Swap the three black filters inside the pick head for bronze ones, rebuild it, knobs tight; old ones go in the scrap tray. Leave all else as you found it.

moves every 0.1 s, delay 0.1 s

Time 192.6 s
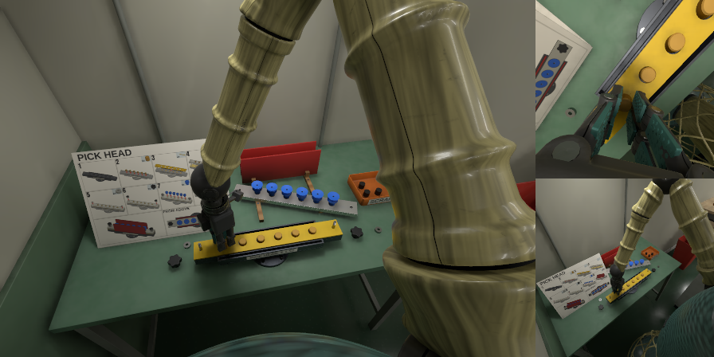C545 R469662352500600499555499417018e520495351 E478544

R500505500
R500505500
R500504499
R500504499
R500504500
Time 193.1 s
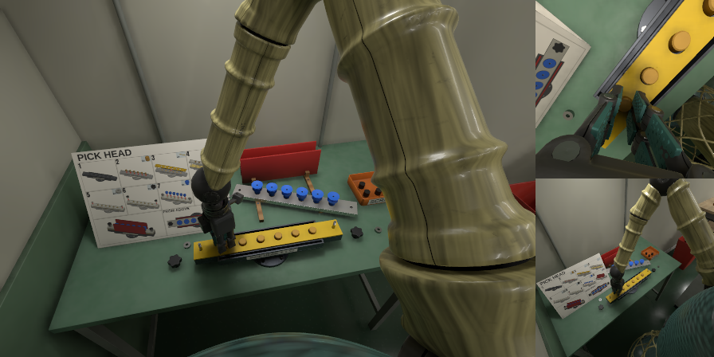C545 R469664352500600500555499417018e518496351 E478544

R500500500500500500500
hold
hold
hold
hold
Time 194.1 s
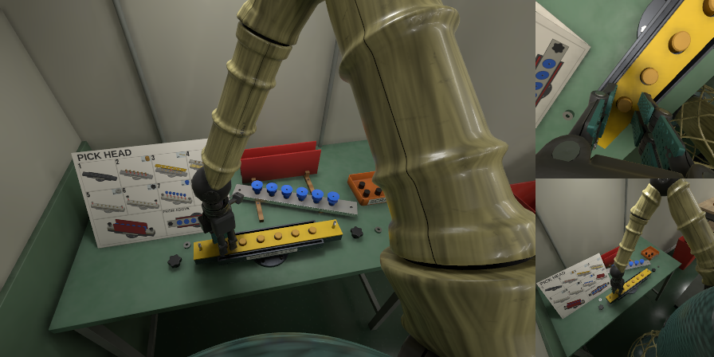C545 R470664352500600499555499417036e519496351 E478544

R499499499
R502490502500497500500
R506477505500493500505
R514477513500482501500
R524487523500470501512
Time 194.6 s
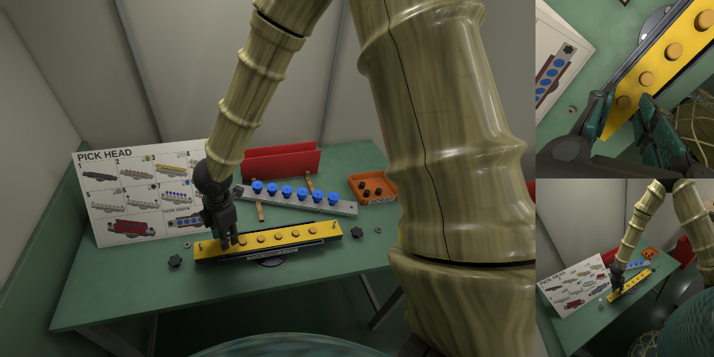C545 R473657355500600499567499425041e532494353 E478544

R530496530500463500500
R532499532500460500500
R533499531500460500506
R532499530501460500500
R531499530501460499500
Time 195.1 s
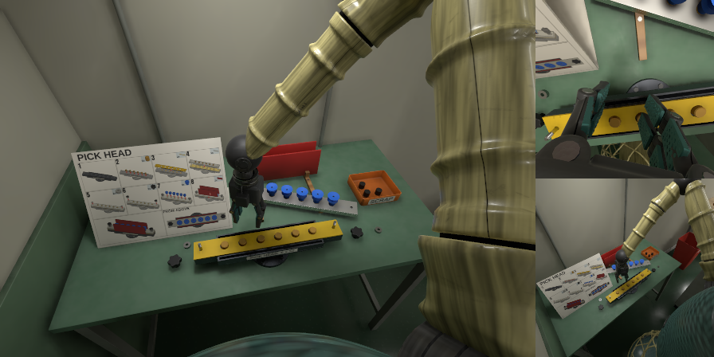C545 R490655371499600499600501491054e568507362 E478544

R531499530500460499506
R531499531500460500500
R532499530501461500506
R532499530501461500500
R531498530500460499500
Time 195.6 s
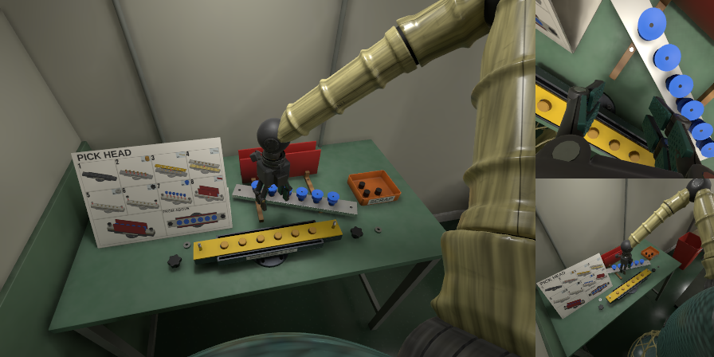C545 R507655388499600499578502563067e595519362 E478544

R530499530500461499504
R529501529501462500500
R527503526501465500500
R519511517501476500500
R509518509500488499500
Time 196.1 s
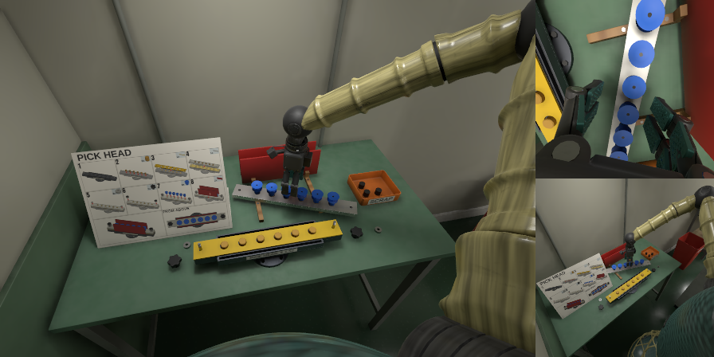C545 R522657403499600499524501597070e610530360 E478544

R502513503500495499500
hold
hold
hold
R499511500
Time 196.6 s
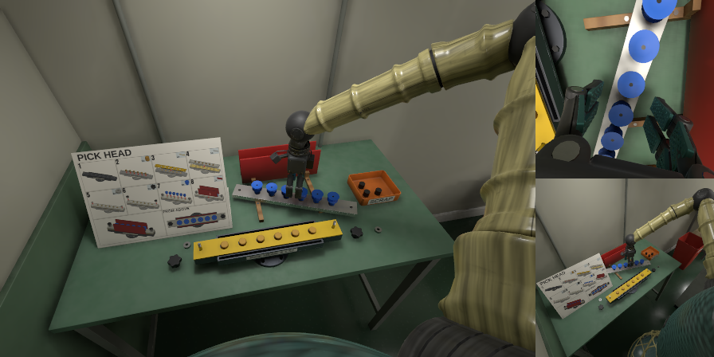C545 R523660404500600499520501598070e610531361 E478544

R499522500
R500526500
R500525500
R499521499
R499516499
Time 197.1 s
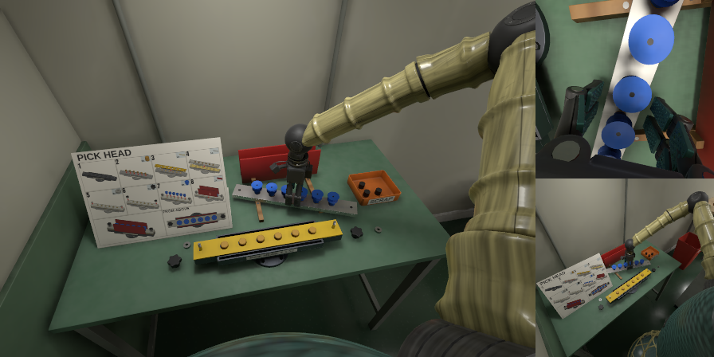C545 R523673404500600499520501598071e605537365 E478544

R500509499
R500504500
hold
hold
R500499499501500500460
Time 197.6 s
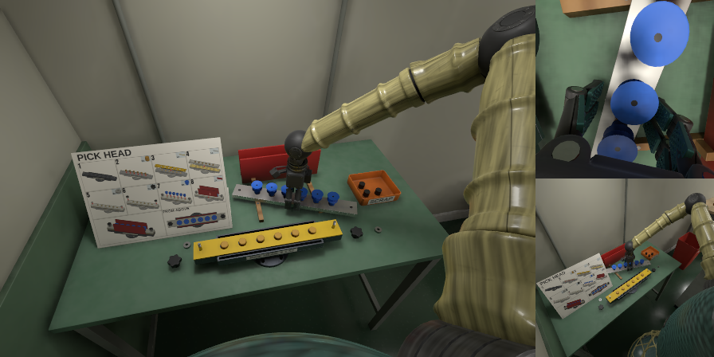C545 R523676404500600499520501598071e605538366 E478544

R500499499500500500460
R500500499500501500460
R499500500500501500460
R499500500500500500490
R499500500500500500490
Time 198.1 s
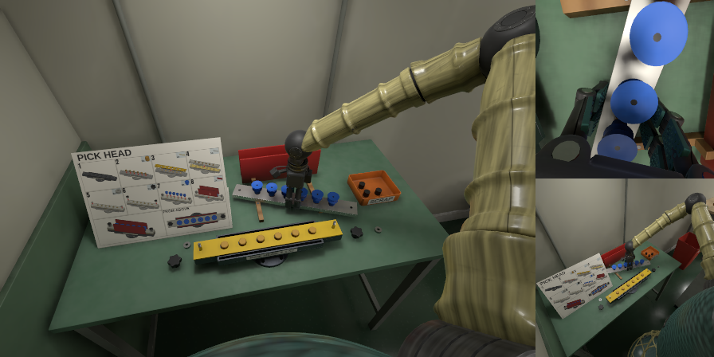C545 R523676404500600499520501598056e605538366 E478544

R499500500500500500490
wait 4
R500489499
R500477499
R499468497
R499463492501499500500
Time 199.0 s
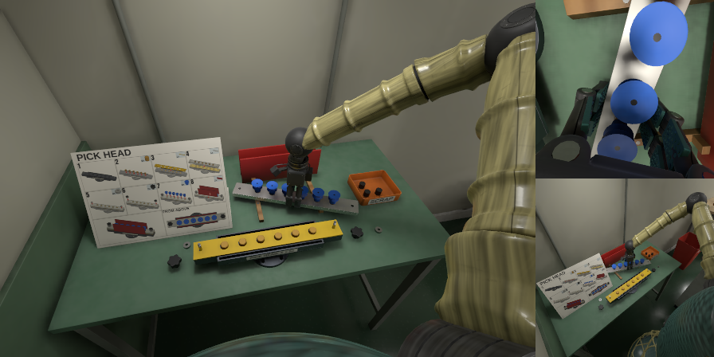C545 R523671403500600499520501598056e607535363 E478544

R500464485500497500500
R502469480500496500500
R504476473500495500500
R504481466500494500500
R503486461500493500500
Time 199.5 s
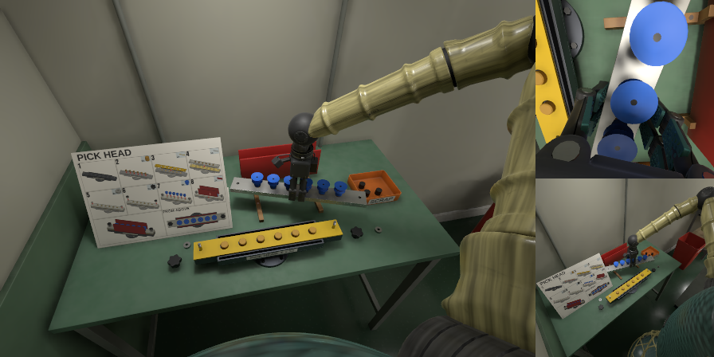C545 R525656392500600499513501599056e616528355 E478544

R500488460500493500500
R493489460499492500500
R485490462499491500500
R477490466500491500500
R471490471500492500500
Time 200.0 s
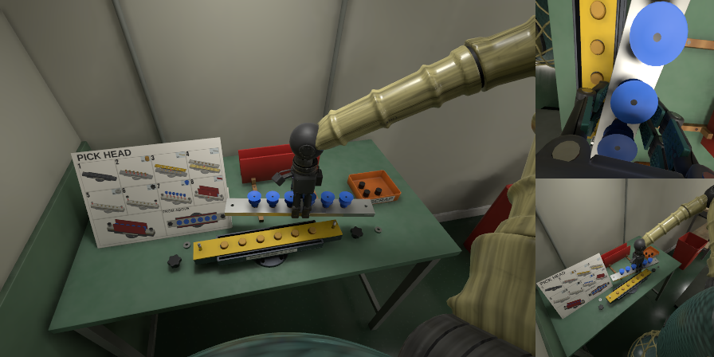C545 R521652371500600499497501600056e616523352 E478544

R466490475500492500500
R465491478500492500500
R468496481500493500500
R473501484499495501500
R483508490499497501500
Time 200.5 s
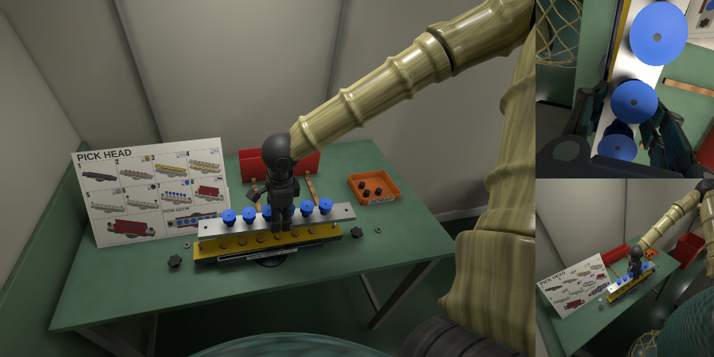C545 R505650359501600499483501599056e598518360 E478544

R493512496
R498508499
hold
hold
hold
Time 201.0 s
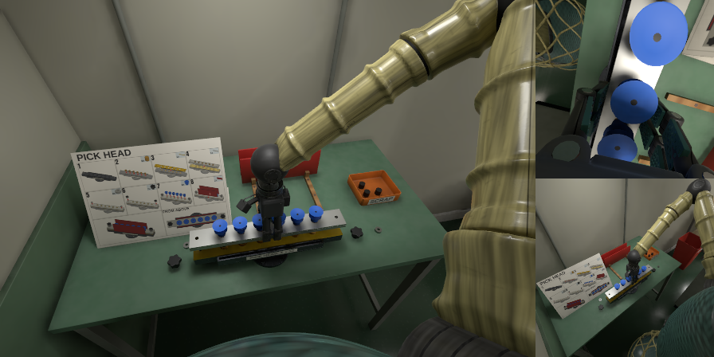C545 R501654357500600498481502598056e594520362 E478544

hold
R500497499500499500500
R500497499
R500498499
R499499499
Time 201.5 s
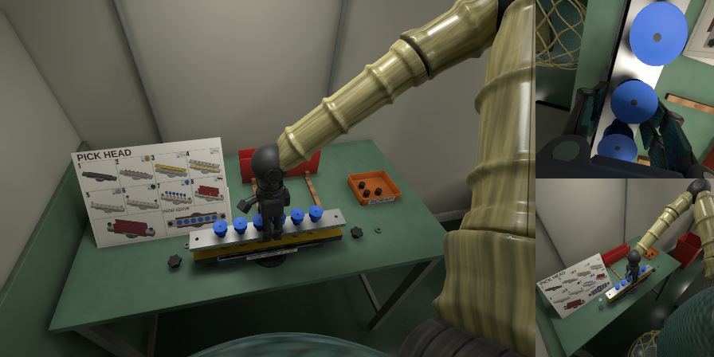C545 R501654357500600498480501598056e594520363 E478544

R499500499500500501500
R500501500
R501501499
R500501499
R499501499
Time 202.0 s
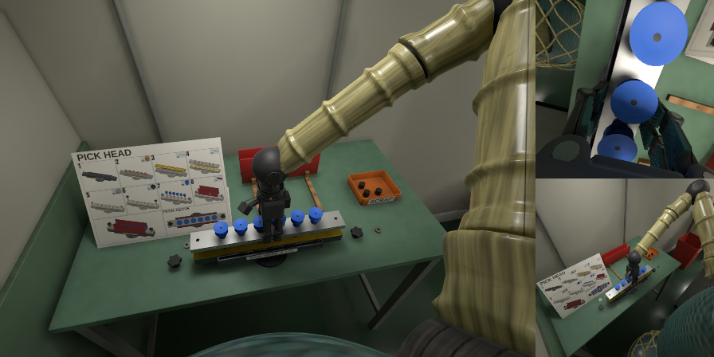C545 R502657357499600498480501598056e594521363 E478544

R499502499
R500502499
R500502499
R500501499
R499501499
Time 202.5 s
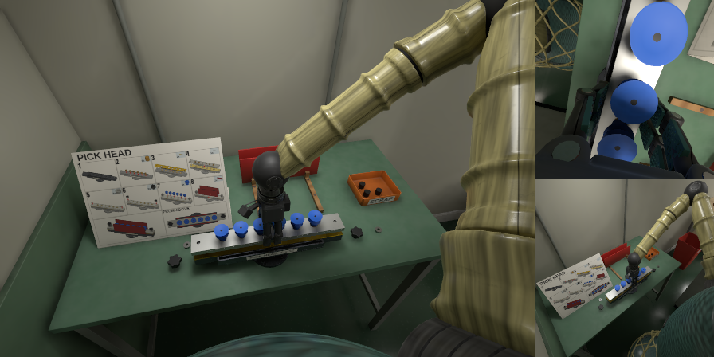C545 R502660357499600498481501598056e592523365 E478544

R499502500
R499502500
R499501499
R500501499
R500502499
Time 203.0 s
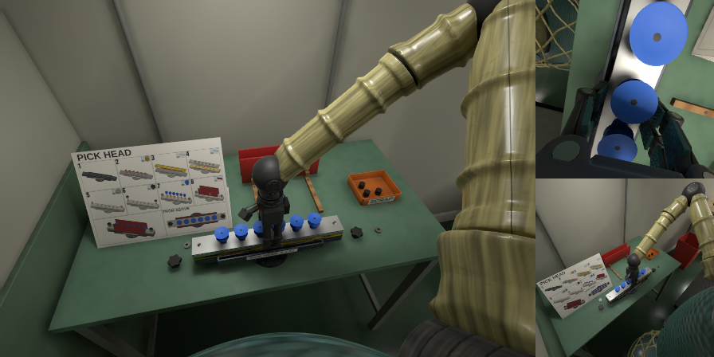C545 R502663357499600498480501598056e591524366 E478544

R499502499
R499502499500500501500
R500496499500500501500
hold
hold
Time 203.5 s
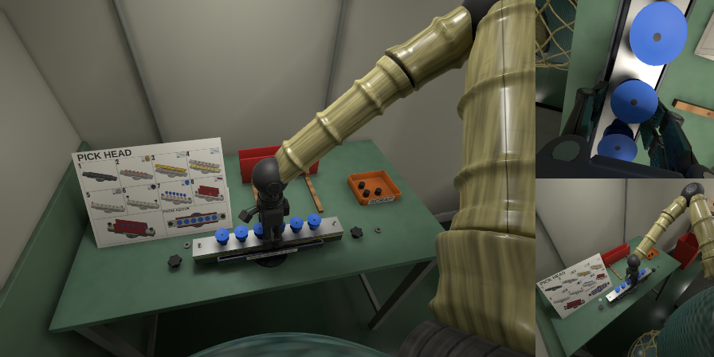C545 R502664357499600499481501598056e591524366 E478544

hold
hold
hold
R499500500500500500516
hold
hold
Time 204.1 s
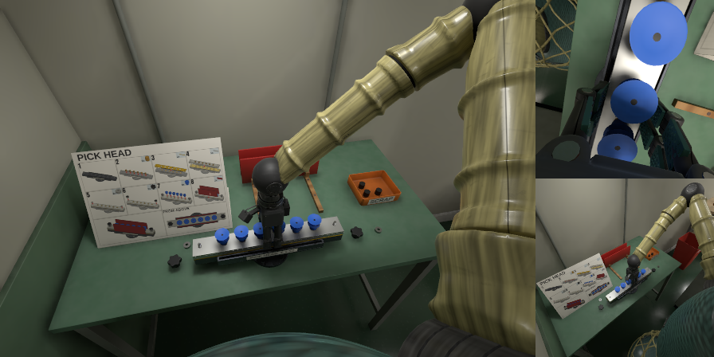C545 R501664357499600499481501598067e590525367 E478544

hold
R500496499
R500482499
R499468499
R496463499
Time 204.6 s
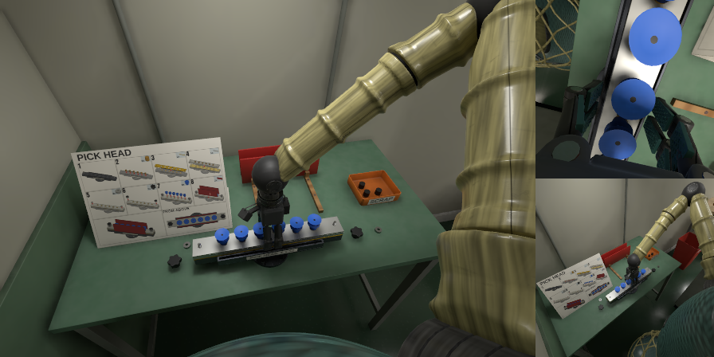C545 R502659357499600499481501598072e593520363 E478544

R489468500500501500494
R476481502500503500500
R463492502500504500493
R452498502500505499500
R446499502500506499493
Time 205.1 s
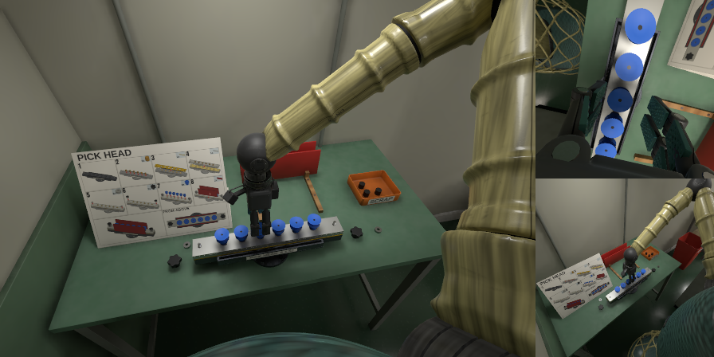C545 R489647358499600499485501599059e580514364 E478544

R443500502500507500500
R443500502500507501494
R443501503500506501500
R443501503500506501493
R444504502500507500500
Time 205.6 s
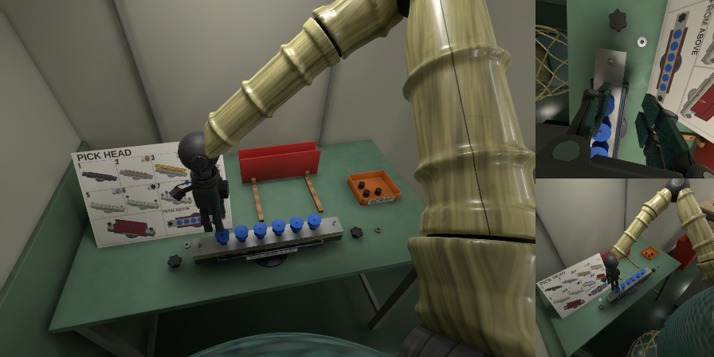C545 R458647359500600499498501600042e548515369 E478544

R450511502500506500500
R463525502501504501500
R477537502501503501500
R490543501
R499542501500500501497
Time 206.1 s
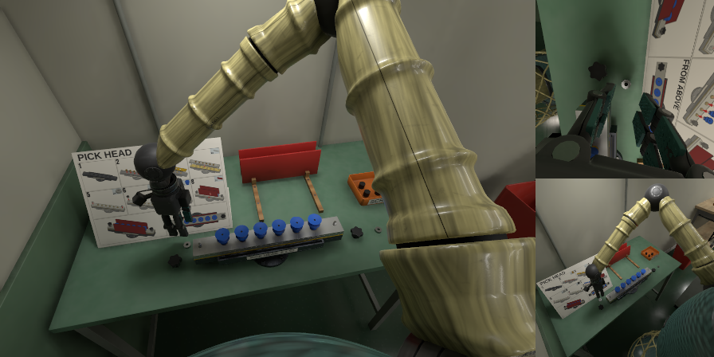C545 R437660360501600499506501600038e526526372 E478544

R501534501500500501497
R501524500
R501512499
hold
hold
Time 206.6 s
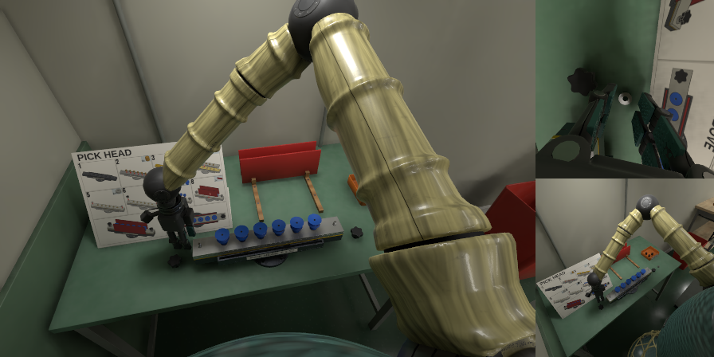C545 R437674360500600499506501600035e523532374 E478544

hold
hold
hold
R500507500
R500514501
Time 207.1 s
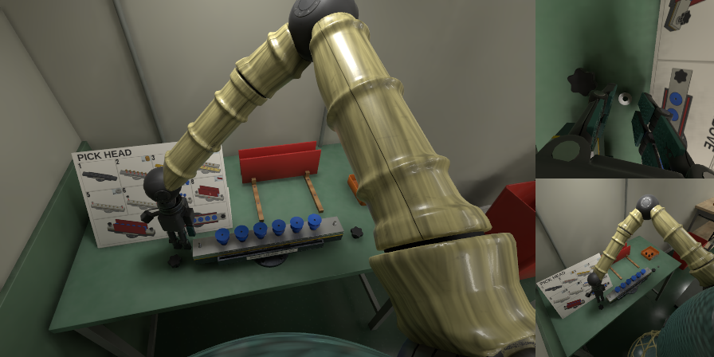C545 R437675360500600499506501600035e522533375 E478544

R500514501
R500510500
R500505500
R500502500
R500501500
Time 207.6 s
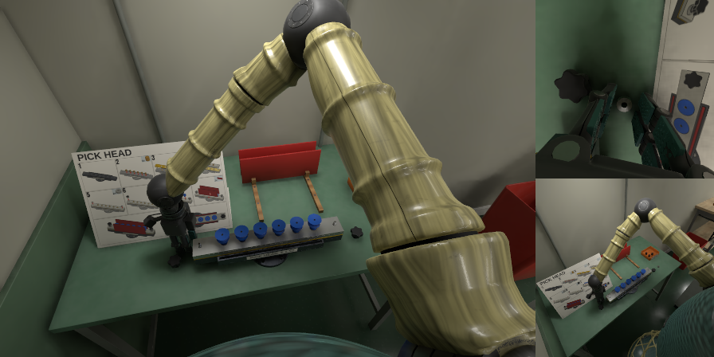C545 R437679361500600499506501600035e521536375 E478544

R500501499500500500465
hold
hold
hold
hold
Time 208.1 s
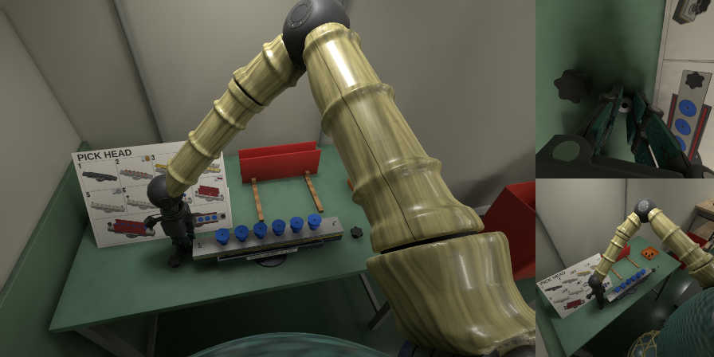C545 R437680360500600499506501600017e521536375 E478544

hold
R500485500
R500469500
R501461500
R501460499500500500500
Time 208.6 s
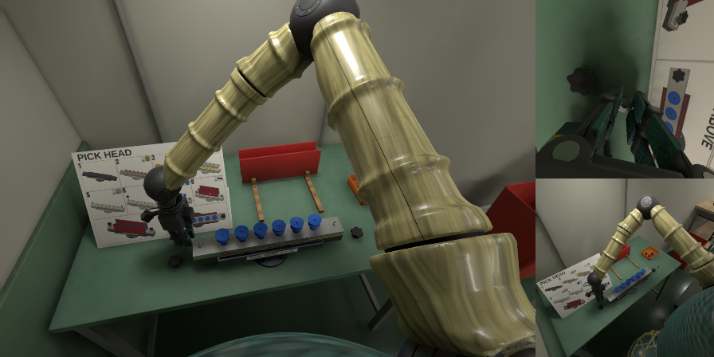C545 R437669361500600499506501600017e525530374 E478544

R502459498e515474491
R505461495
R517469486
R528480478
R530492477
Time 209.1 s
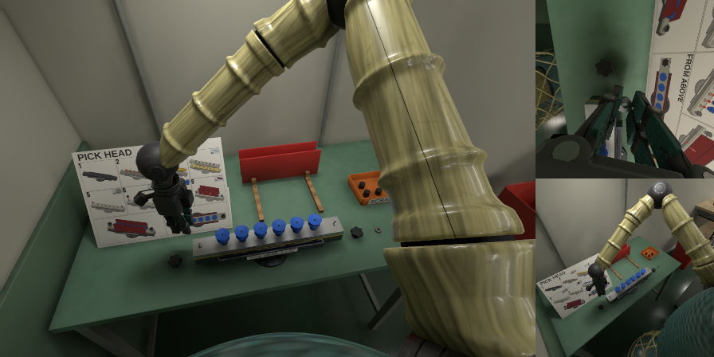C545 R445650355500600499506501600017e537516369 E478544

R526503480
R517512486
R508517493
R503512497
R501504499
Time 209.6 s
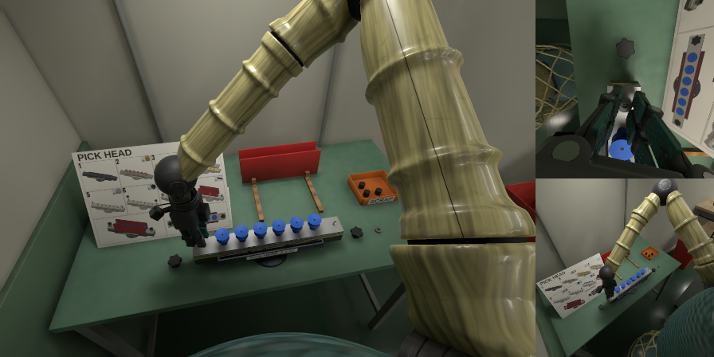C545 R453656348500600499507501600017e539515369 E478544

hold
hold
hold
R499501500
R499502500
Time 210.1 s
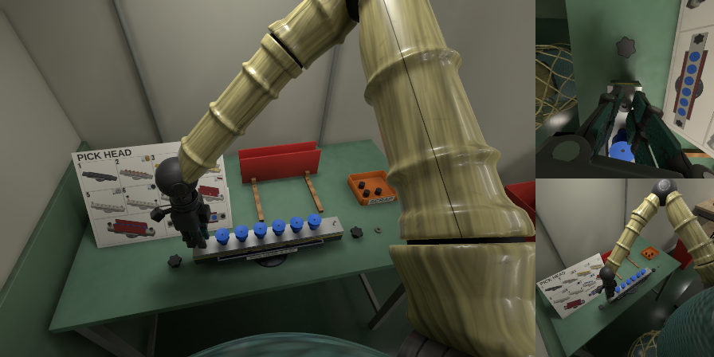C545 R453656348500600499507501600017e538516369 E478544

R499503499
R500504499
R500504500
R500504500
R500504500
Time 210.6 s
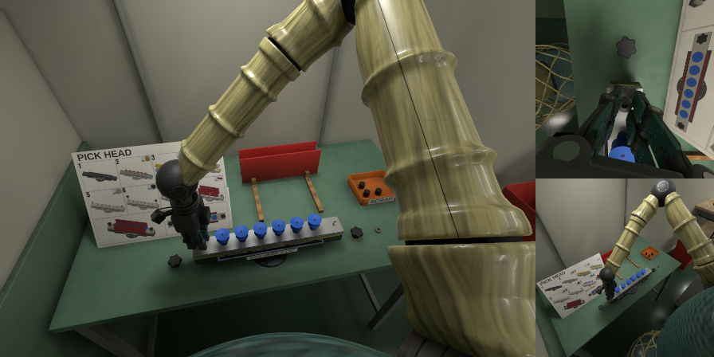C545 R453658348500600499506501600017e537517369 E478544

R499505500
R499505500
R500504500
R500504500
R500504500
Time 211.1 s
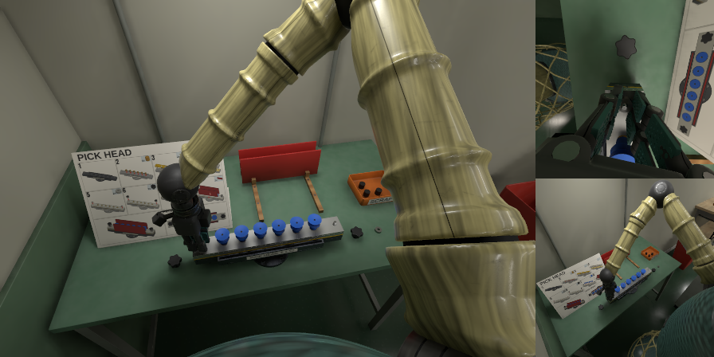C545 R453660348500600499507501600017e536518370 E478544

hold
R500500500
hold
hold
hold
hold
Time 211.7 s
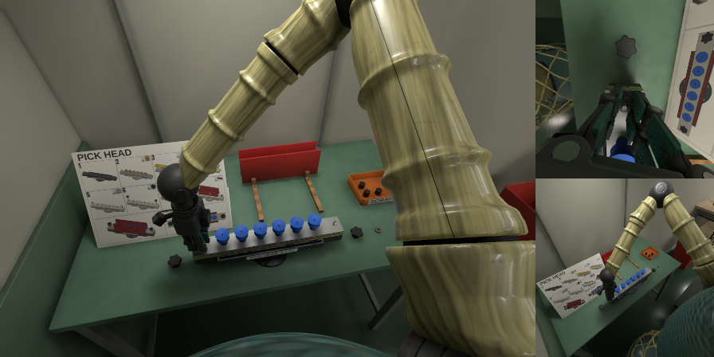C545 R453660348500600499507501600017e536518370 E478544

hold
R500500500500500500519
hold
hold
hold
R500500499
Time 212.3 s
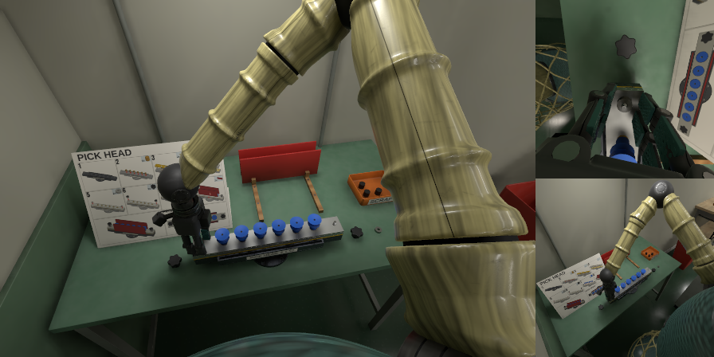C545 R453660348500600499507501600036e536518370 E478544

hold
hold
hold
Re495494496
Re486484490
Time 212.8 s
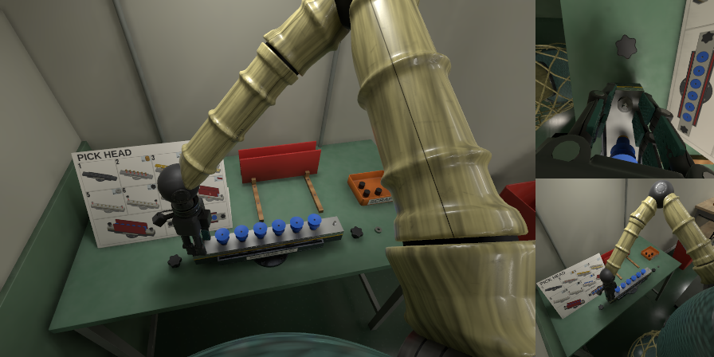C545 R453660348500600499507501600036e535517369 E478544

Re480479485
Re479478483
Re480481484
hold
hold
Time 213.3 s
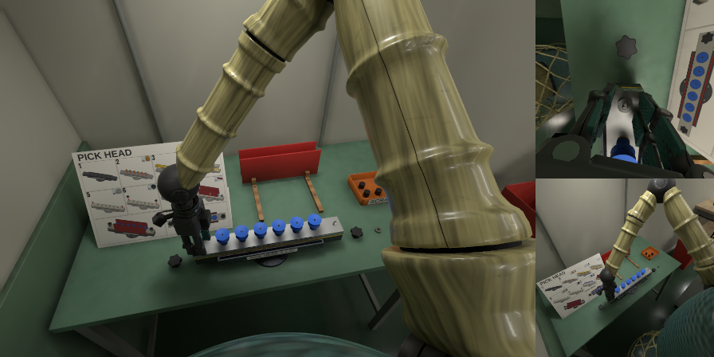C545 R453660348500600499507501600036e526508362 E478544

hold
hold
hold
R499483499
R500466500e520481491
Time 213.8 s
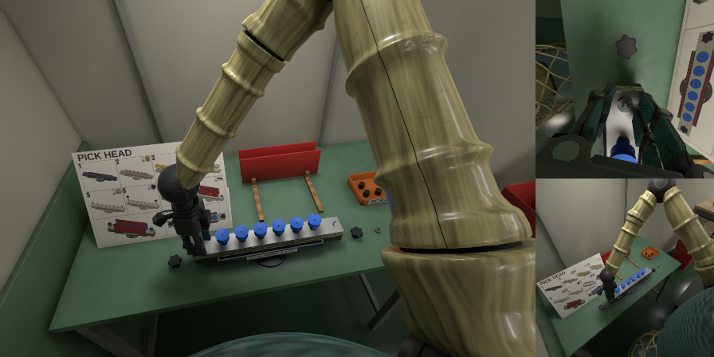C545 R453658348500600499507501600036e528506361 E478544

R505457501
R511457501
R525464505
R539474508
R550488509
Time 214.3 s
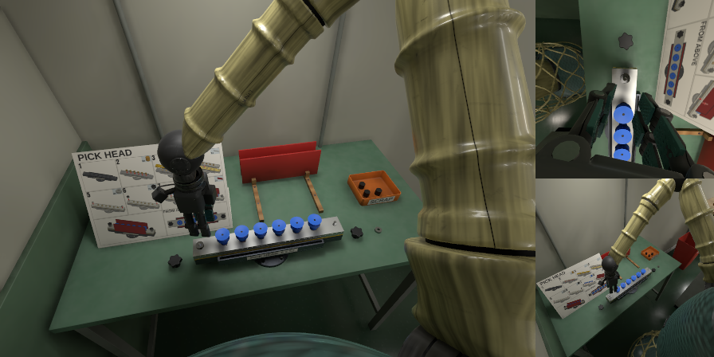C545 R463637350500600499507501600036e550496356 E478544

R556500511e553498494
R558506512e553501493
R559507511e555504492
R560507511
R560508511
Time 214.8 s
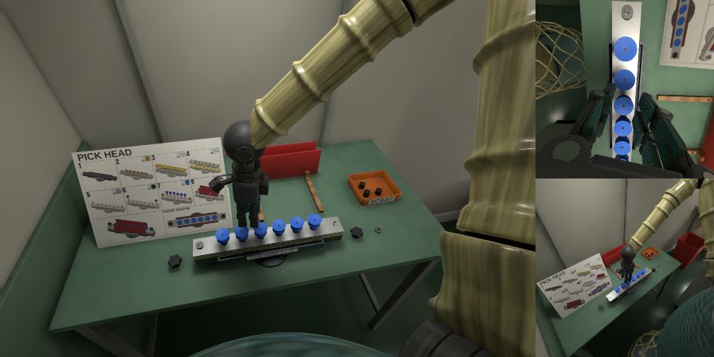C545 R495639357499600499507501600036e582497352 E478544

R559508511
R559507511
R559507511
R559508511e554513475
R560508511
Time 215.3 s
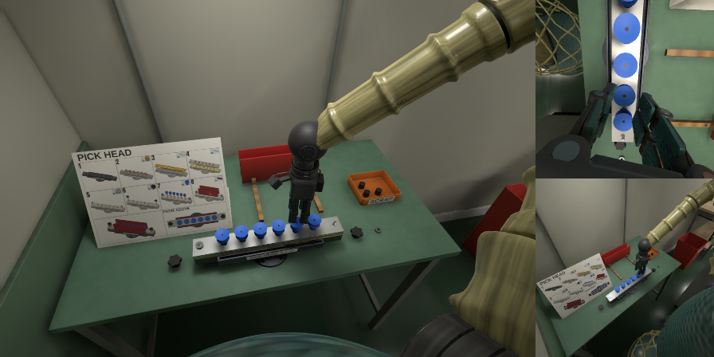C545 R527643363498600499506502600036e615506341 E478544

R559507511
R559507512
R560507512
R560507512e528502466
R560507512e499473474
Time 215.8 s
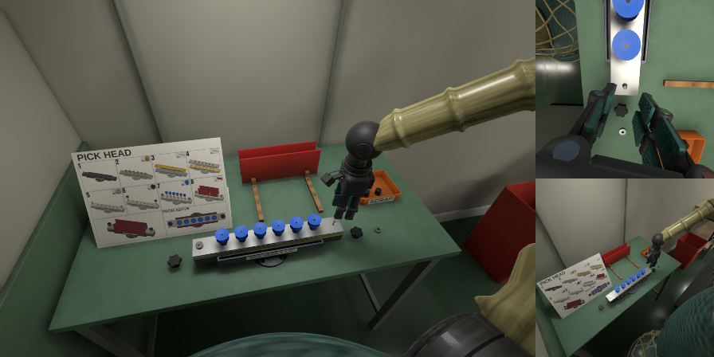C545 R559647369497600499506501600036e641514321 E478544

R559507511e475453484
R556508511e466455494
R549516509e467470507
R540526507e470486521
R526537506e477504532
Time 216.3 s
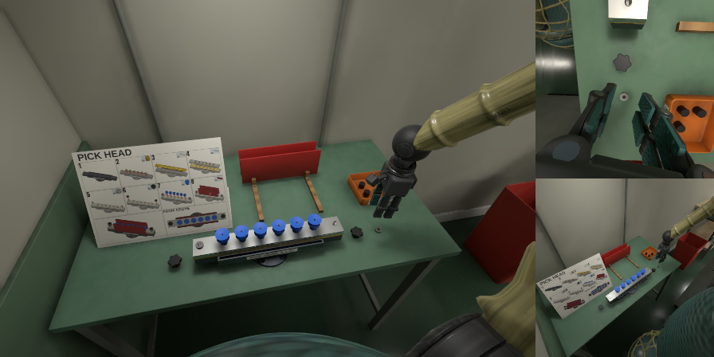C545 R588656375499600499507501600036e628498322 E478544

R511544504
R502539500
R499527499
R497513498
hold
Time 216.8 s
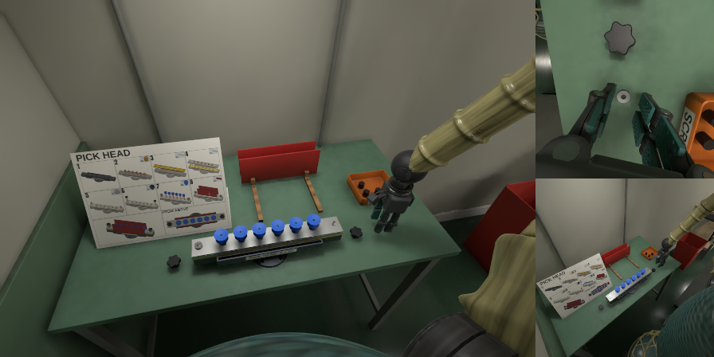C545 R590673375499600499507501600036e621506335 E478544

hold
hold
hold
hold
R500507499
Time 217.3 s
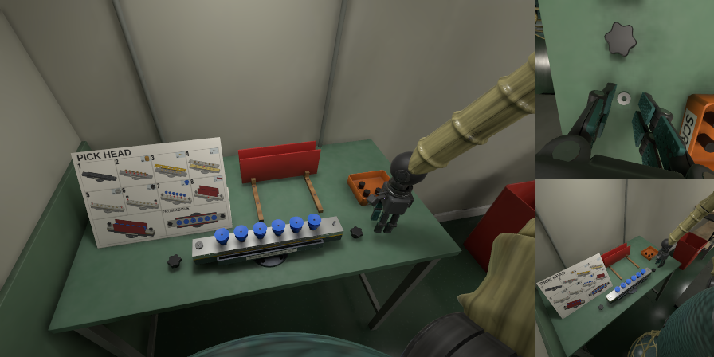C545 R591673375499600499507501600036e622506335 E478544

R500513499
R501513500
R501510500
R499505500e493502507
R499502499e494500505
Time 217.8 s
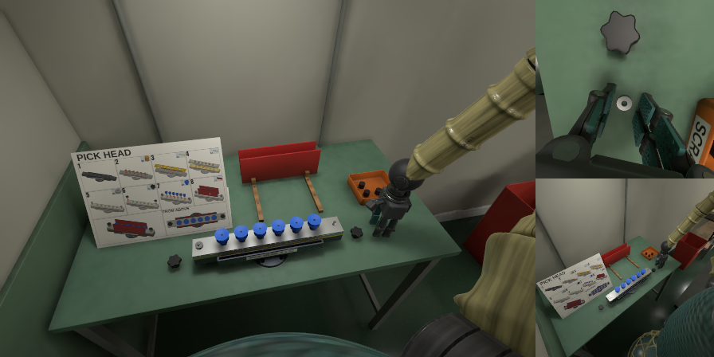C545 R591679375499600499507501600036e619510340 E478544

R499500500e498499502
Re500500501
hold
R500500499500500500464
R499499499
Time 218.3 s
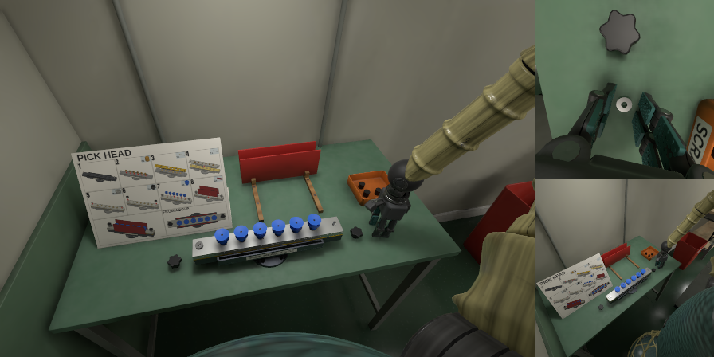C545 R591680375499600499507501600033e619510341 E478544

hold
hold
hold
hold
R495484499
R489470498
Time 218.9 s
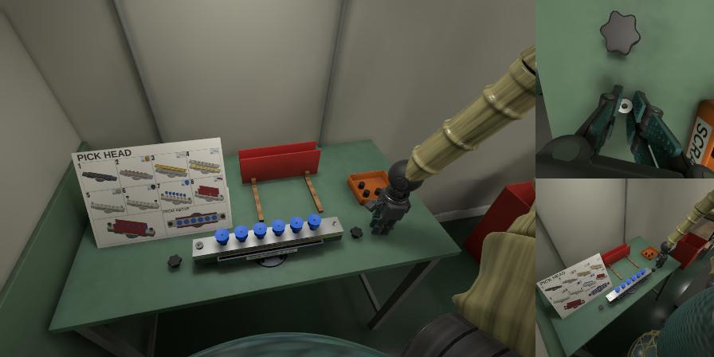C545 R591679375499600499507501600017e620508339 E478544

R476467494
R463472491
R456474492e470476500
R454475492e471477499
R454475491
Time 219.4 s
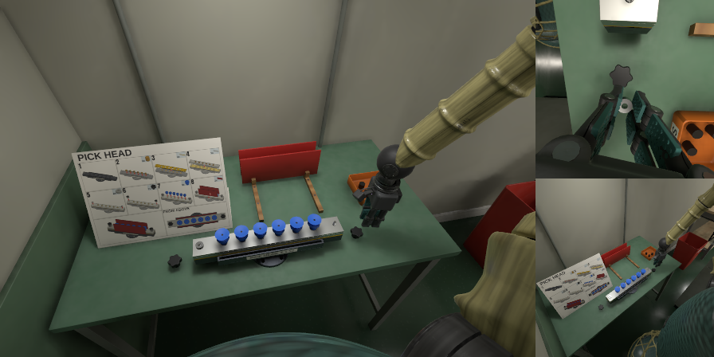C545 R574663372500600500507500600017e608494336 E478544

R455475491
R460479492
R466485493
R476499495e479496508
R487512498e477502516
